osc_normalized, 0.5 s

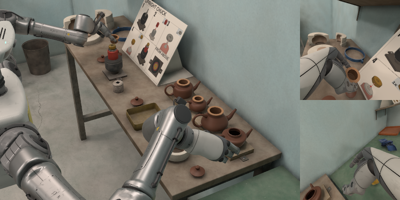R 611 -400 1033, 66 35 -67, 48 -88 1, 37, tips 13 14 134, 16 87 136, 7 47 80, -11 43 71. L 644 624 952, 69 -9 -72, -12 -99 1, 26, tips 13 -18 134, 16 -74 136, 7 -48 69, -11 -45 62. Base. Camera 81 -1075 1766, 34 76 -56, 91 -42 -3

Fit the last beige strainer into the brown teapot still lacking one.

[0.000, 0.000, 0.000, 0.000, 0.000, 0.000, 0.28, 0.000, 0.000, 0.000, 0.000, 0.000, 0.000, 0.000, 0.000, 0.000, 0.000, 0.000, 0.000, 0.095, -0.660, 0.375, 0.020, 0.031, -0.233, 0.78, 0.000, -0.024, -0.006, -0.001, 0.018, -0.006, 0.000, -0.005, -0.006, 0.000, -0.012, -0.010, 0.000, 0.000, 0.000]
